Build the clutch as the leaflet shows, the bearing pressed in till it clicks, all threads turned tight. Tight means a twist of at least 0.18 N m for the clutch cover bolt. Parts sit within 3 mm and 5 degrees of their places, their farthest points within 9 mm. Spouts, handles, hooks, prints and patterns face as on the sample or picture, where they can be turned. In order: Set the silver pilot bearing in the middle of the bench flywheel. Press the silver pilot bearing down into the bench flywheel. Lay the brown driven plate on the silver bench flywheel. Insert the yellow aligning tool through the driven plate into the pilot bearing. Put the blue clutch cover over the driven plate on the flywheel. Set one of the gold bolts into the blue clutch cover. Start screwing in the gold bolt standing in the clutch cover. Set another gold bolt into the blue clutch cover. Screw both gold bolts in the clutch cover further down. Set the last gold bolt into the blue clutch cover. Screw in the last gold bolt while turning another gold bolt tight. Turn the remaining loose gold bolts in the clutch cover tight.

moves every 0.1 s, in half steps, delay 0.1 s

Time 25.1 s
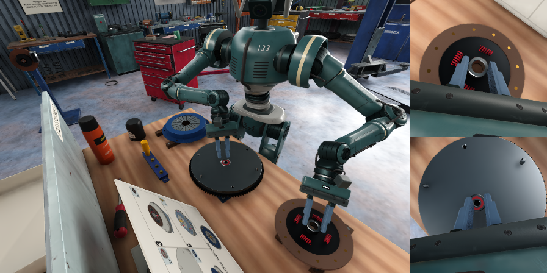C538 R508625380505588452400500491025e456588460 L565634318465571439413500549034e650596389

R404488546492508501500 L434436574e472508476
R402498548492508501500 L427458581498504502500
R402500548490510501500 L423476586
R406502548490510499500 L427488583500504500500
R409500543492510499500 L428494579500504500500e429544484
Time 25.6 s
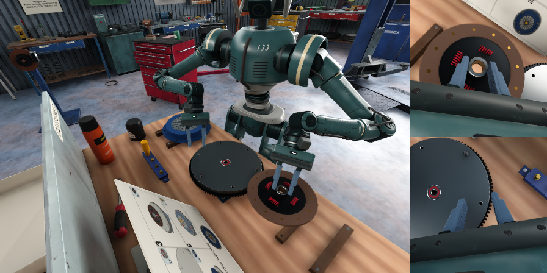C538 R482622393499583444400499500044e442586483 L547621340463570439414500552034e641601383

R421500538492510501500 L435496570500504502500e447492453
R434500532494508501500 L446498560e461446427
R440502531494506501500 L457498551e457432423
R438500531494506501500 L455498551e440444434
R428500536492508501500 L446498560500502500500e417456443
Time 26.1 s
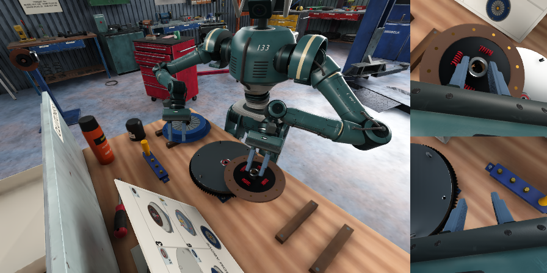C538 R464622402495579439400499507044e437583505 L532621356461570440416500554034e625598370

R419500540492510501500 L439498569e399472456
R409500543492510501500 L437496572498502502500e389488473
R404502546492510501500 L437498570498504502500e393498489
R407506544492510501500 L451506555e415496496
R420512534492508499500 L467512537e443492498
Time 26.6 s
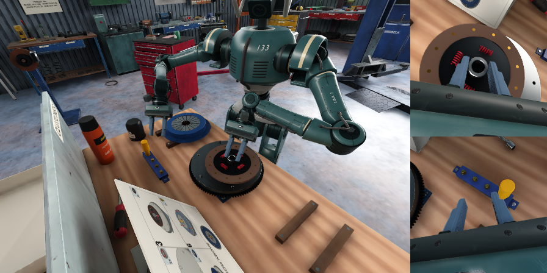C538 R438622414488574434401499516044e438578524 L515622376460570441417500556034e597592360

R446524516494506499500 L484510518e471494498
R472532500496504501500
R491526495
hold
L500496502
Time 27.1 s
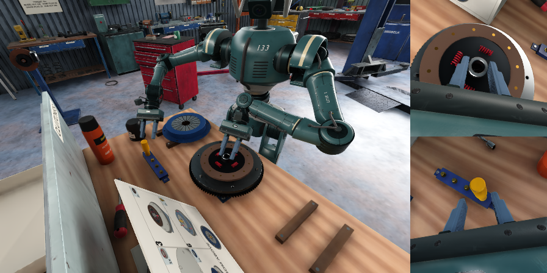C538 R428628417486571431402500520044e439577529 L512624379460570441417500556034e589591360

hold
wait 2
R493508483498500502500 L497504507500498500500e490496499
R487518465496500503500 L496512513500496500500e478492499
R489524463 L496516515498494500500e472494500
R494520471 L496514515498494500500e474498502
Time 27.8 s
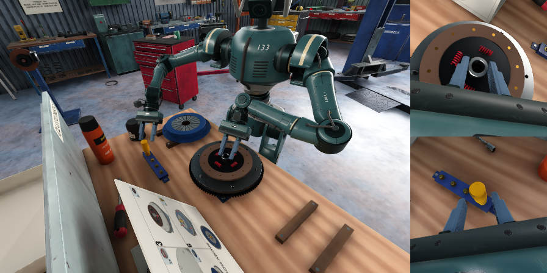C538 R427629414485571431402499520044e439579525 L511625380460570441417500555034e587590360

R495514479 L497514510500494502500e480496503
R496512486 L499514506e488494500
R499508492 L501514504e492494499
L500512502e496496501
Le498500502
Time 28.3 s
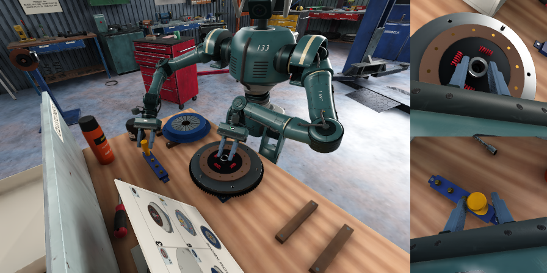C538 R425634407485570430402499520044e438583520 L511629382463569438414500551034e582589360

L500514502
hold
hold
L500498500500500500500
hold
hold
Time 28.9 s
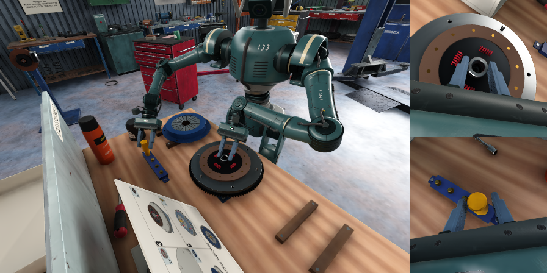C538 R425635407485570430402499520044e438583520 L511629382462569438414500552034e582588360

hold
R500498500500500500460 L500500500500500500511
R500500500500500500460
R500500500500500500461
hold
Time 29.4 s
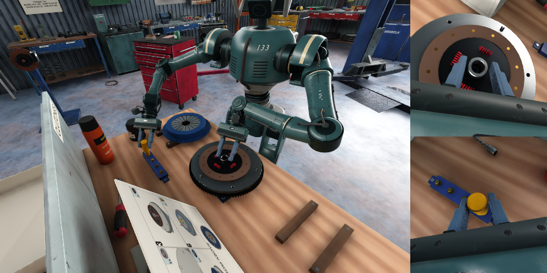C538 R425634407485570430402499520030e438583520 L510629382462569438414499551045e582588360

L500502500
hold
hold
hold
R500486500 L500490502502500498500e493482493
R506470499 L504478499506500497500e494460485
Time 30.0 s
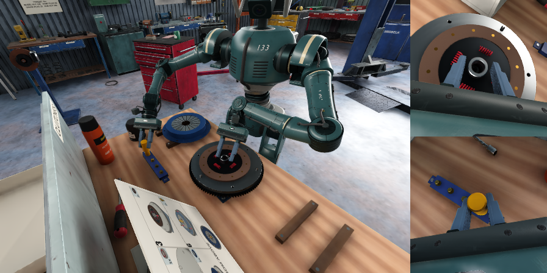C538 R425634407485570430402499520027e438583520 L511629382463569438414500551045e582588360

R537456491 L521466475515500490500e526430470
R574452479 L543458445526500484500e576420465
R599458472 L558462423532500483500e615428473
R611468468 L566472414532502481500e628448490
R613474468 L570478409532502481500e618458505
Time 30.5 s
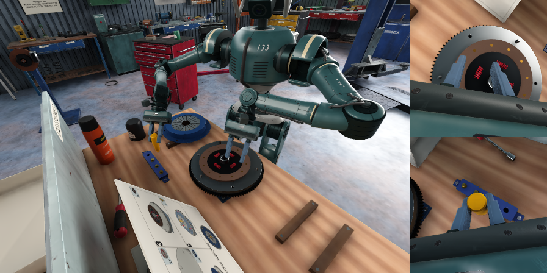C538 R442623403485570430402499520027e438582517 L520620369472584453415500552045e596572354

R615476467 L570480409535502479500e601464512
R615476467502500500500 L570480411535502479500e573468514
R615476467 L570480413535502479500
R613476468 L565480420533502479500
R613474468 L559480429530502482500
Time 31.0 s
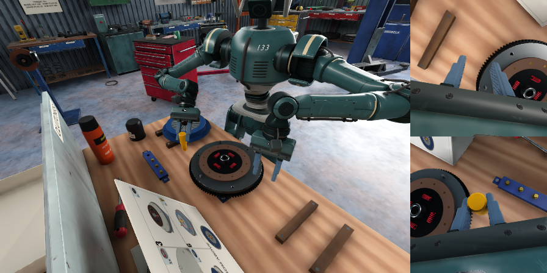C538 R474616394485570431402499520027e441590497 L539614344489598483415500553045e620562356

R613474468 L546484443524502486500
R611476468e548504394 L535490459517502490500
R605478469 L519496479509502493500
R593482473 L505498493502500498500
R572494480
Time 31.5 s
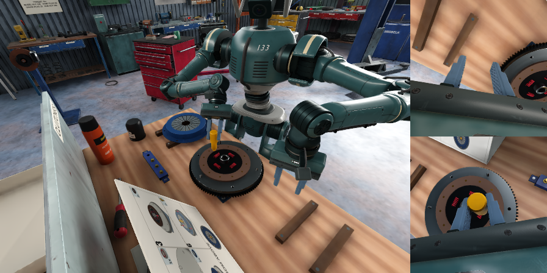C538 R504609385485570431402499520027e453593468 L548611333499600500416499555045e621561356

R551506489e527494462
R525506494e510490482
hold
hold
hold
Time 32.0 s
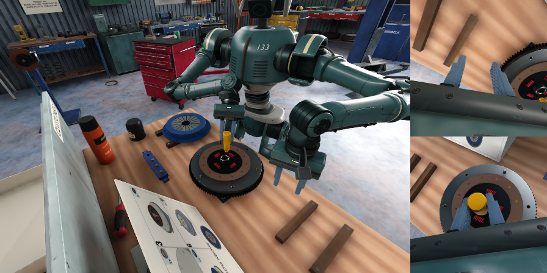C538 R513609383485570430402499520027e460592459 L548611333499600500416500555045e621561356

R492508483
R486516470
R491520477
R497520490
R498514498
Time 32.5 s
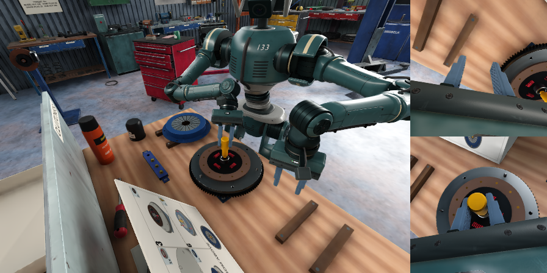C538 R511613378485570431402499520027e460592459 L548611333499600500416500555045e621561356

hold
hold
R502498500
hold
R500502500
R500508500
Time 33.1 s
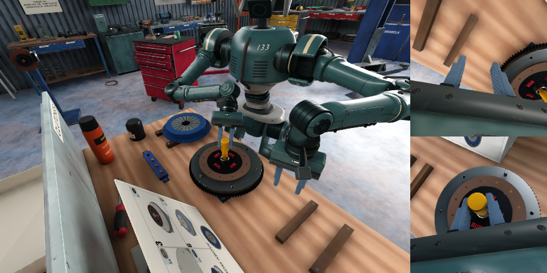C538 R511614378485570431402499520027e460593459 L548611333499600500416500555045e621561356

R502510500
R502508500
R504508499
R504510499
R508512499
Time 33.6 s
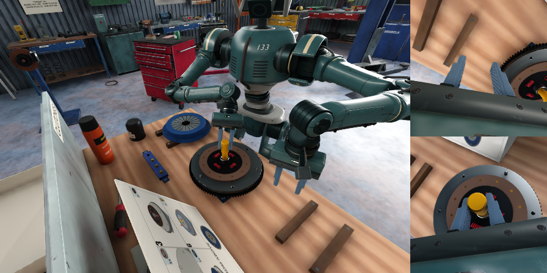C538 R511615378485570430402499521027e460594460 L548611333499600500416500555045e621561356

R510514499
R510518497
R500500498500500500500
hold
hold
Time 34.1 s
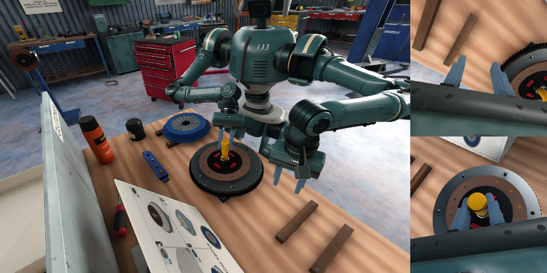C538 R511615378483569430402497521027e461594459 L548611333499600499416500555045e621561356

hold
R502502500
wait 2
R500500500
R498500502
R498502502
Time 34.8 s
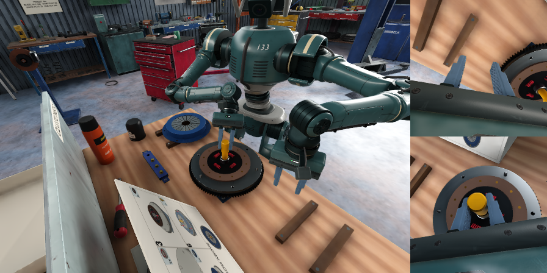C538 R511615378483569430402498521027e461594459 L548611333499600500416500555045e621561356

R498504500
R500506500
R500508500
R500508500
R500506500
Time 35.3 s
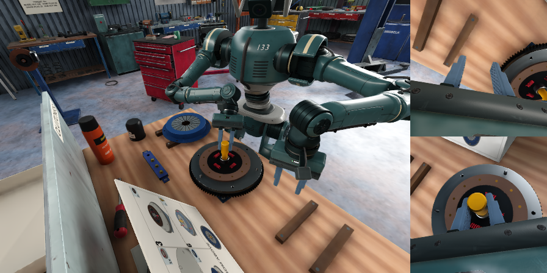C538 R511617378483569430402498521027e460594460 L548611333499600500416500555045e621561356

R500504500
hold
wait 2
R502500500
R504500497
R506500497
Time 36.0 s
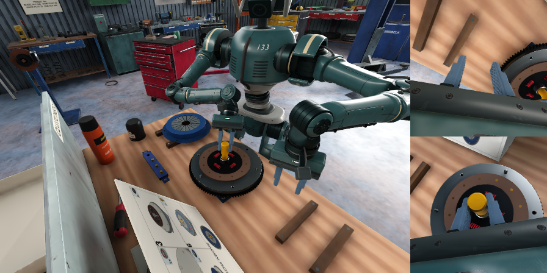C538 R511618378483569430402498521027e461595460 L548611333499600500416500555045e621561356

R510500497
R508502497
hold
R502504500
R502508500
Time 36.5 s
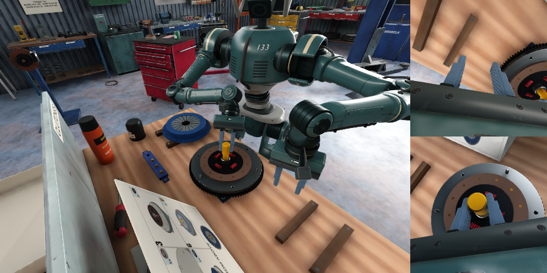C538 R512618378483570430402497521027e461595459 L548611333499600500416500555045e621561356

R502510500
R502510500
R502510500
R500514500e494492501
R500516500e492486497
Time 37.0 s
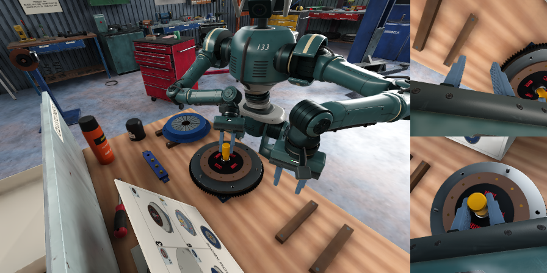C538 R512619378483569430402497521027e462596460 L548611333499600500416500555045e621561356

R500520500e494490499
R500524500e498498500
R500502498502500500500e502506502
Re502508502
hold
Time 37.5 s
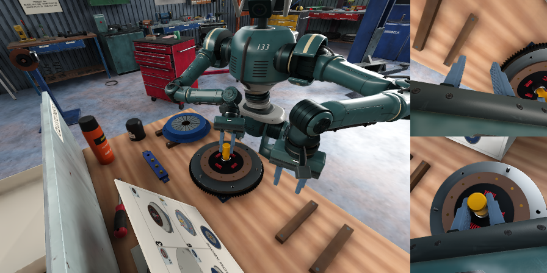C538 R512620378483569429402497521027e460593459 L548611333499600500416500555045e621561356

hold
L500500500
hold
R498500500500500500500
hold
R500500502
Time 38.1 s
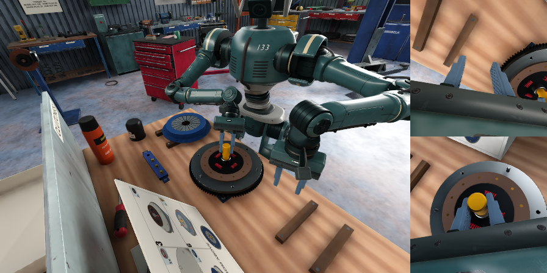C538 R512620378483569430402497521027e460593459 L548611333499600500416500555045e621561356

R500504502
R500506500
R500508500502500500500
R500508500
R500510500
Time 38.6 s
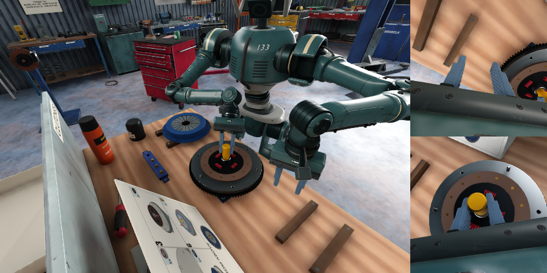C538 R512620378483569430402498521027e460594459 L548611333499600500416500555045e621561356

R500510502
R500514502
R500518500
hold
hold
